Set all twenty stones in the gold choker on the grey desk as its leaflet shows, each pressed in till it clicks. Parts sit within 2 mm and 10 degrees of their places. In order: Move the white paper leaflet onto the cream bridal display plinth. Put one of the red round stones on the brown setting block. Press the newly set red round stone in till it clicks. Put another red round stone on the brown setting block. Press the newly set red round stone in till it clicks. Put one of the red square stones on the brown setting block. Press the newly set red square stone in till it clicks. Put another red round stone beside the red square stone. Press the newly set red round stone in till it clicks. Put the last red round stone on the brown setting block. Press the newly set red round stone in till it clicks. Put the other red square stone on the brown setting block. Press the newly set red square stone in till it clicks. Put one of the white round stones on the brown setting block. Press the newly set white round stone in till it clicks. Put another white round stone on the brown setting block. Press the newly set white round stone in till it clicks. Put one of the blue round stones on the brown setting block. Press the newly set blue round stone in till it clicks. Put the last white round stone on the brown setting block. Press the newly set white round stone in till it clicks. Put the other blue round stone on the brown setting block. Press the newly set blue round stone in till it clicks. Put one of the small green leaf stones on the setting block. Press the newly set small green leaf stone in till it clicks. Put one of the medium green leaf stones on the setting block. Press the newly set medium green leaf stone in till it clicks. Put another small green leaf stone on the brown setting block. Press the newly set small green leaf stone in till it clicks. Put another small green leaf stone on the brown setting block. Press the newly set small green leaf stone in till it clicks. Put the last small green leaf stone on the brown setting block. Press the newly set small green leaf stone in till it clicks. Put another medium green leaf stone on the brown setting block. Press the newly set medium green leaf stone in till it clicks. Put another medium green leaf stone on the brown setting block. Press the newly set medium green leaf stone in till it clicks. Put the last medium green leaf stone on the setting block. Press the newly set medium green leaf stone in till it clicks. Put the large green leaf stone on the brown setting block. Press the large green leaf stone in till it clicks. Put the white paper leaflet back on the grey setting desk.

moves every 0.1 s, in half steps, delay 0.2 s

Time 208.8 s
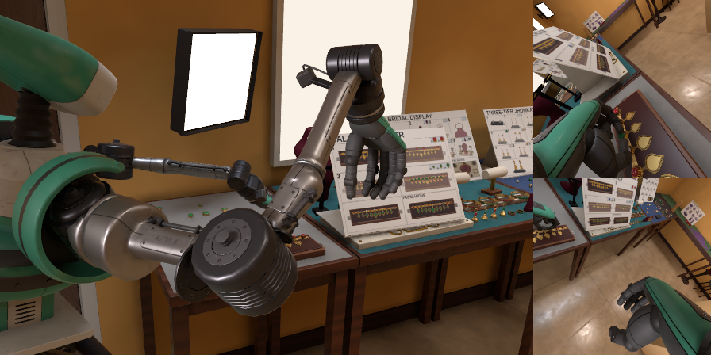C518 R544567438488598488570518569036t515521624i521572625m504572625r488573622l473575609e499565369 L518642545506600503407507464003t518467607i518443608m506455566r490458559l478459553e406589549

L505500496t500497499i501504498r500500499
Lt500498499i501503498m500500502r500501501l501501501
Lm500500503r500501502l501501502
Lm500500503r500501503
